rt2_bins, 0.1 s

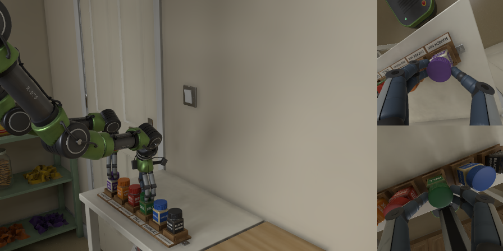R 614 -42 946, -5 -14 -99, -25 -96 15, 39, tips 0 -29 145, 12 26 146, -12 27 147. L 616 214 946, -10 -14 -98, 54 82 -17, 39, tips 0 28 145, 12 -28 147, -12 -29 146. Base. Camera -120 -1217 1596, 60 75 -27, 78 -62 -1

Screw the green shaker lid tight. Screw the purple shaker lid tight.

0 128 128 128 128 128 128 207 128 126 129 128 130 129 128 131 129 128 128 128 128 128 128 205 128 130 129 128 126 129 128 126 129 128 128 128
